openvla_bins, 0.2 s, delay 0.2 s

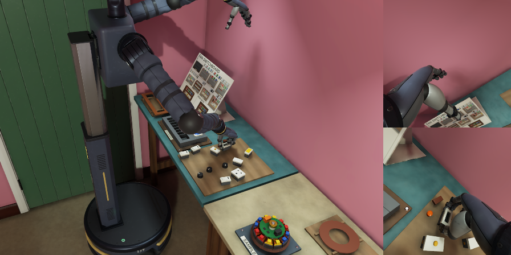R 170 91 1650, -3 82 57, 83 -30 48, 36, tips 15 22 124, 24 72 125, 6 72 125, -9 40 61, -21 39 55. L 222 -484 1552, -3 82 57, -91 21 -35, 96, tips 15 12 123, 21 -106 124, 4 -106 125, -13 -107 122, -28 -104 102. Base. Camera 1853, 3 -82 -57

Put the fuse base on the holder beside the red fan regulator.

117 111 127 132 100 108 57 127 120 132 129 132 130 128 131 130 128 129 127 128 129 127 128 128 128 128 128 128 255 128 128 128 128 128 128 128 128 128 128 128 128 128 128 128 128 128 128
